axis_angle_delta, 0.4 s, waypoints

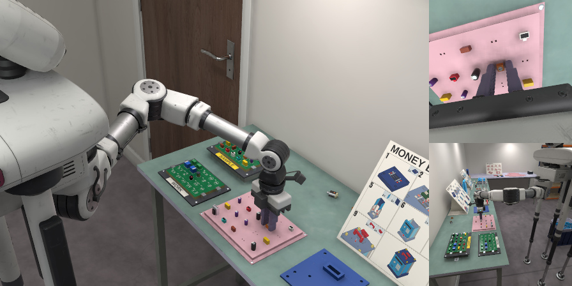R 710 -174 27, 0 0 -100, -15 -99 0, 20. Base. Camera -142 -839 953, 59 61 -53, 72 -69 1

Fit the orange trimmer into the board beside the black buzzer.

position: 0.0 0.0 0.6; rotation: 0.11 -0.99 -0.06 0.5; gripper: 0.0
base: 0.0 0.0 0.0
